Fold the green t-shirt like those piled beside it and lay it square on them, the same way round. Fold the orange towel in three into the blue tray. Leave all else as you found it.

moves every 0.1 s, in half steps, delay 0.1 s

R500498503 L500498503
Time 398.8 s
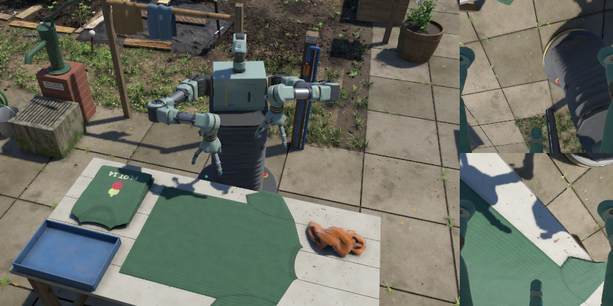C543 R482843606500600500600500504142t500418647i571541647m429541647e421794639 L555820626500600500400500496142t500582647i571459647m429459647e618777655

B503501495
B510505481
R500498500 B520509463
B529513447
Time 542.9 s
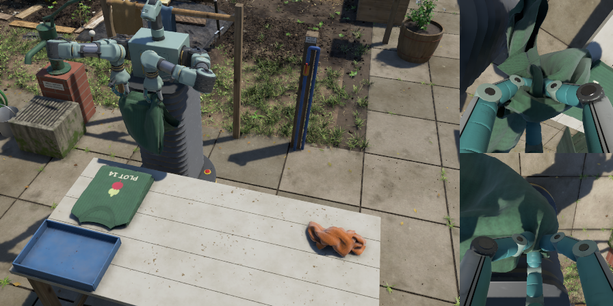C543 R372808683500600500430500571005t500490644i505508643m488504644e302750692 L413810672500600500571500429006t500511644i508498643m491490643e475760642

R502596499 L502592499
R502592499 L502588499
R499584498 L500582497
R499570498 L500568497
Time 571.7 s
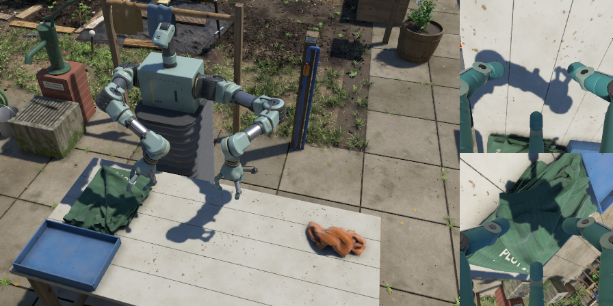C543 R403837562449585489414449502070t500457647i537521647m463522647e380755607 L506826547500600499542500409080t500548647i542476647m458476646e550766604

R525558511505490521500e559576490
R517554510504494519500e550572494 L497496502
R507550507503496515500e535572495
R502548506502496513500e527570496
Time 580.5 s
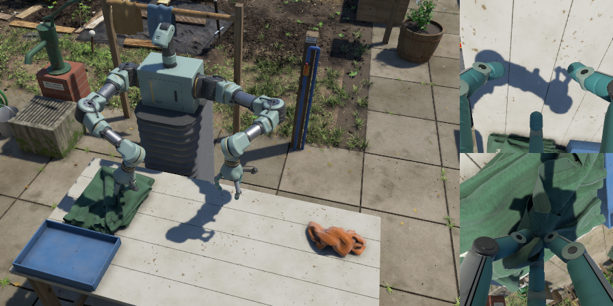C543 R380847562460591495410460484001t500487647i504503648m495504647e353770607 L506826547500600499542500409080t500548647i542476647m458476646e550766604

R454472491508494473500
R451472490506494471500
R450472489506494471500
R451474490505494472500
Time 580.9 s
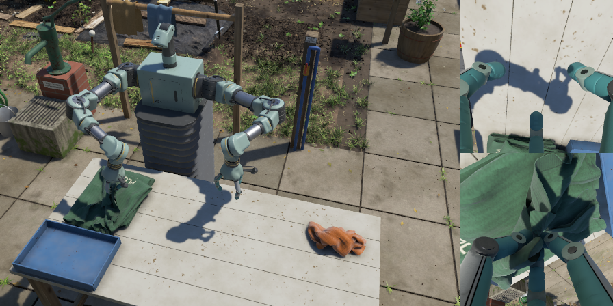C543 R373843560475597497405475480000t500487647i504503648m495504647e342769612 L506826547500600499542500409080t500548647i542476647m458476646e550766604

R454476491505494472500
R458480493504494475500
R464482494504496478500
R470486496503496483500
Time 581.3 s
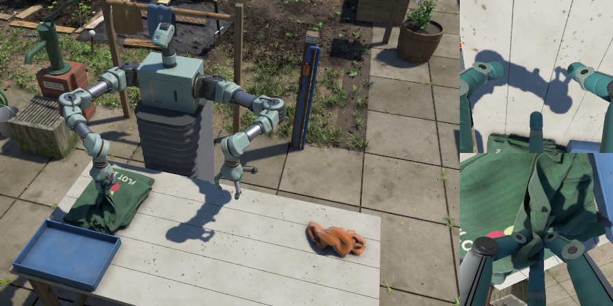C543 R366839558490600499403490476000t500487647i504503648m495504647e333770616 L506826547500600499542500409080t500548647i542476647m458476646e550766604

R480488499502498489500
hold
R494496502
R497498502
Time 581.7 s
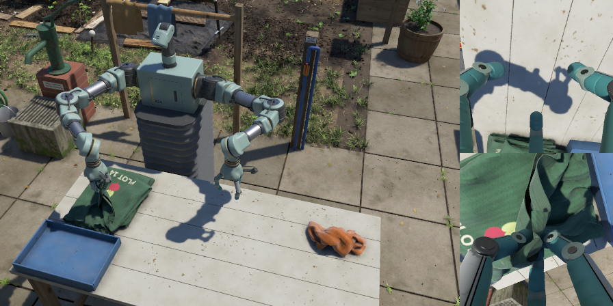C543 R364838558497600500403497474000t500487647i504503648m495504647e329770618 L506826547500600499542500409080t500548647i542476647m458476646e550766604

hold
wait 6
R494498502500498497500
R490500500499498496500
R479504498499498491500
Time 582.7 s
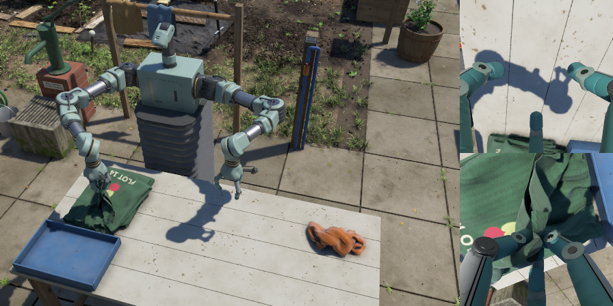C543 R363838558497600500403497474000t500487647i504503648m495504647e329770619 L506826547500600499542500409080t500548647i542476647m458476646e550766604

R470508496496496488500
R461512493496496483500i460476456
R457514491493494480500
R451516490492494479500
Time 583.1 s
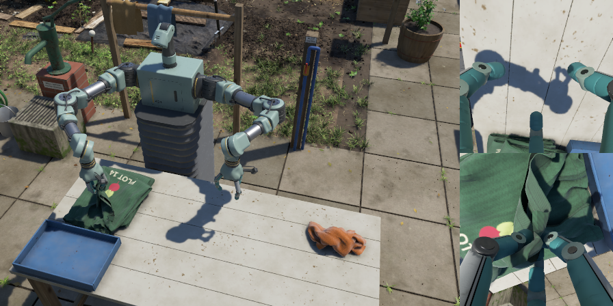C543 R360840557503600499404502473000t500487647i504503648m495504647e326772621 L506826547500600499542500409080t500548647i542476647m458476646e550766604

R449518490494492477500
R448518488494492477500
R449520490494494477500
R453520489493494480500
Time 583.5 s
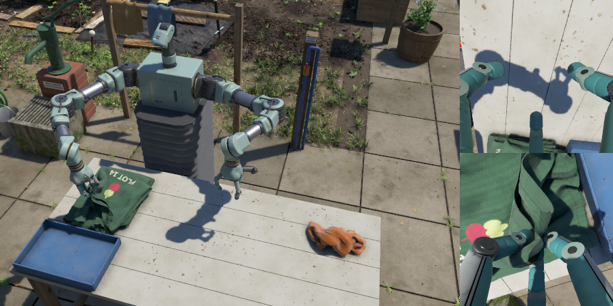C543 R352843555515599496406513469000t500487647i504503648m495504647e320777624 L506826547500600499542500409080t500548647i542476647m458476646e550766604

R457522491494494482500
R463522492494494482500
R465526495496496483500
R465530495493498483500
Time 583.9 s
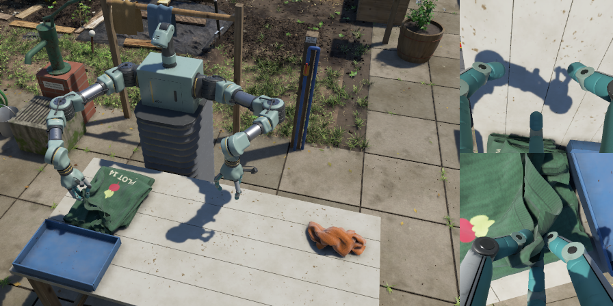C543 R344847552528596493410523464000t500487647i504503648m495504647e318784627 L506826547500600499542500409080t500548647i542476647m458476646e550766604

R467534494491498484500
R467536494490498485500
R469536495490496485500
R470536496491496487500
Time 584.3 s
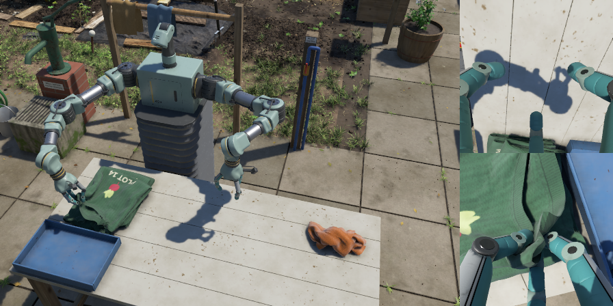C543 R340852551535593489412529462000t500487647i504503648m495504647e317788628 L506826547500600499542500409080t500548647i542476647m458476646e550766604

R473536497491498487500
R477532499492498489500
R480528499493498490500
R486520500494498492500
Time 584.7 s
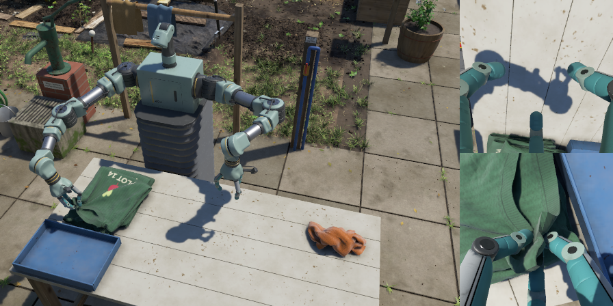C543 R335858550542589485415534459000t500487647i504503648m495503647e318794628 L506826547500600499542500409080t500548647i542476647m458476646e550766604

R490514503
R494506502
hold
hold
